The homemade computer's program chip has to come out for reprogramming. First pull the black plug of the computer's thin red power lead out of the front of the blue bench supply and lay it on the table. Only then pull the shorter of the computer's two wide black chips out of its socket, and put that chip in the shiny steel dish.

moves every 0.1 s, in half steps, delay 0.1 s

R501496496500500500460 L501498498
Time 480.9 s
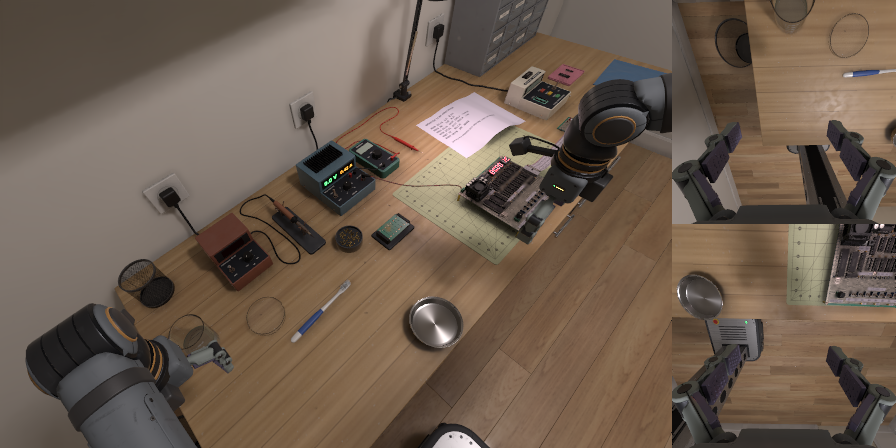C553 R583629342500600500574500568106e648535310 L436629273500600500574500568106e490586214

R494490506501498503460 L496486501501500503500
R480482519503496505460 L491468508505500504500
R458468540508494509460 L482442517510500509500
R436456558509490511460 L473418525515500513500
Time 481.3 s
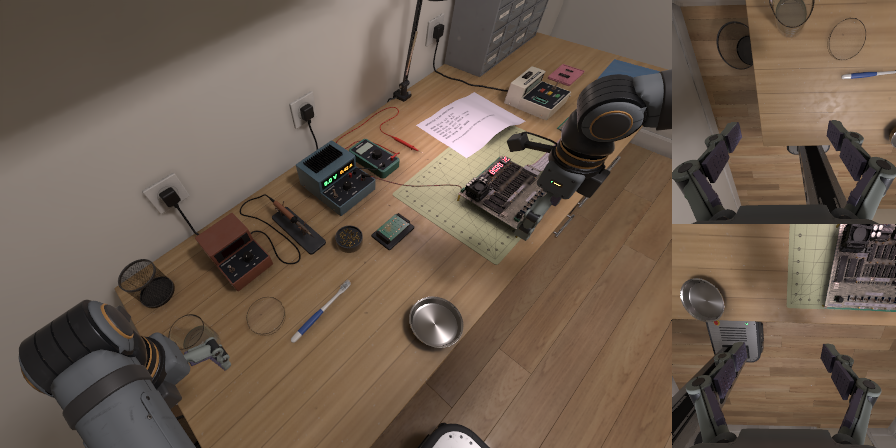C553 R578626347497600502572501569075e648542308 L434623275497600503574500568106e490586214

R418446575512486514460 L467400532518500516500
R405440584513484519462 L464392535518500516500
R398436588515484519500 L462388536520500517500
R396434591515484519500 L461388538519500519500
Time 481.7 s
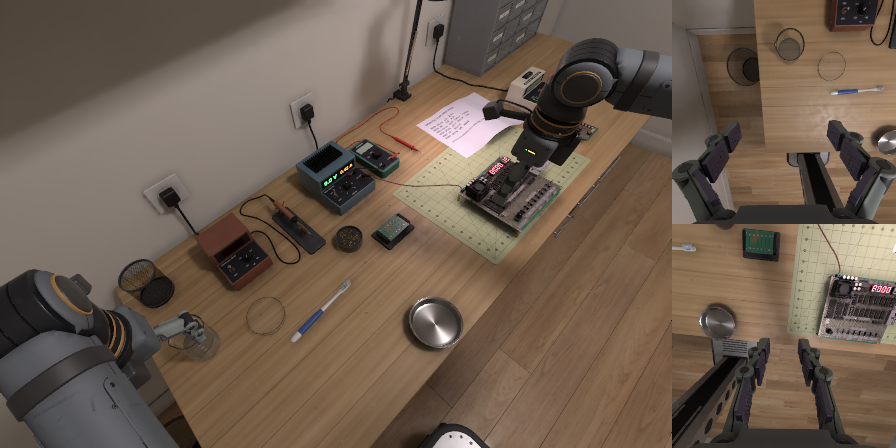C553 R563616362486599508565503576030e636563305 L428605281487598514574500568106e486583218

R396434591515484519500 L462386536519500519500
R398434592517484520500 L463386537519500519500
R398432592517484520500 L466388536518500516500
R398432592517484520500 L467396532518500516500
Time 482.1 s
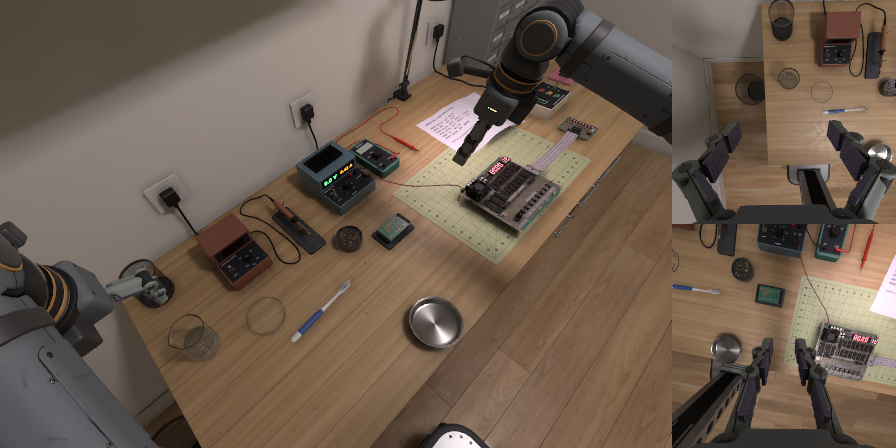C553 R546605378474596513557504582030e615573310 L422586288477594524574500568106e482578223

R398432592517486520500 L471412527515500513500
R398432592517486520500 L478432518514500510500
R398432592517486520500 L486456510508500507500
R398430592517484520500
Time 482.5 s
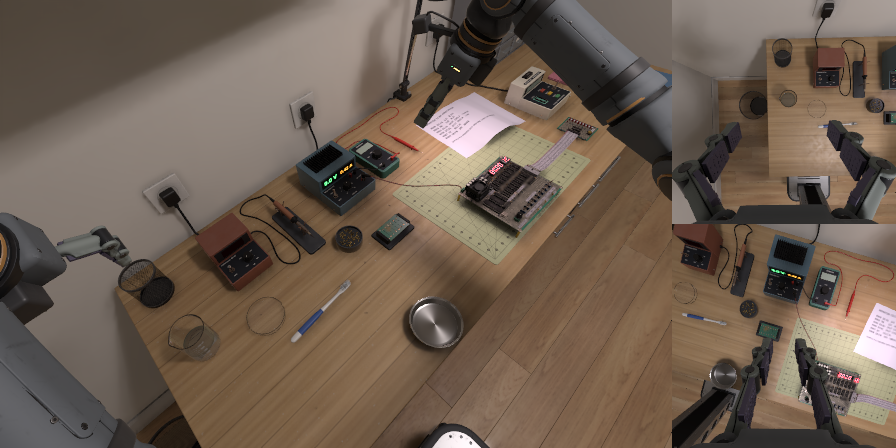C553 R531596392464592518551503586030e595570317 L419576292472591530574500568106e478574226

R404434588517484520500
R413440580516486517500
R430450564512490514500
R448462547510494509500
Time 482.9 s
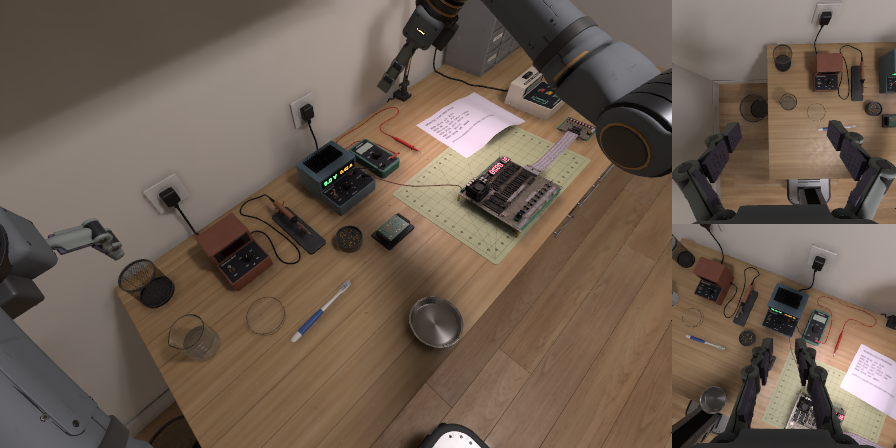C553 R516586407453586520542502591030e579558324 L418575292472591531574500568106e478573227

R470474528508496507500
R488486513
hold
hold
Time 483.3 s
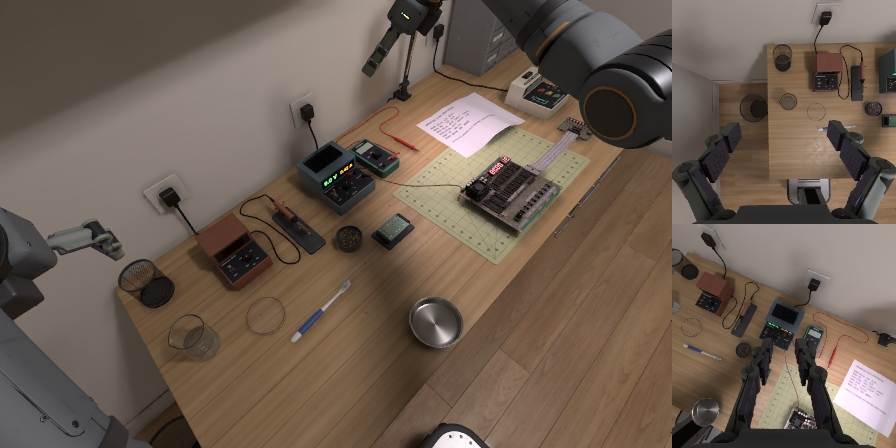C553 R512583411450584522540500592030e575553326 L418575292472591531574500568106e478573227

R501498498 L501498498
hold
hold
hold
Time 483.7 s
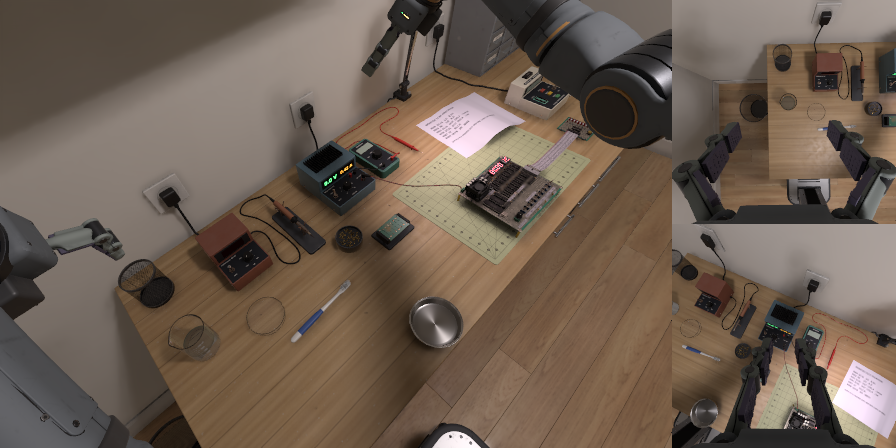C553 R512583411450584522541500591030e575553326 L418575292472591531574500568106e478573227

hold
R504496493 L502496494
R504494493
L502496494
hold
